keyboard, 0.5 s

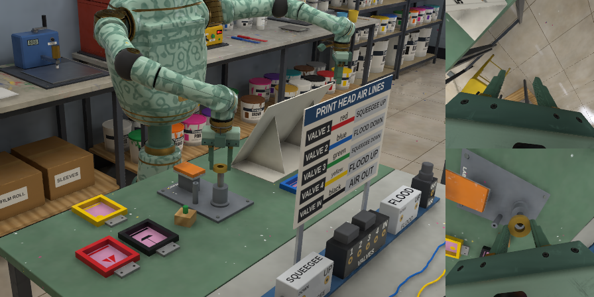R 13 690 1490, 1 100 0, 100 -1 -7, 42. L 494 599 2180, 0 100 0, 4 0 100, 59. Base. Camera 830, 1 39 92, 100 -3 0

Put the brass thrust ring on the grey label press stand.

R> f16 x6
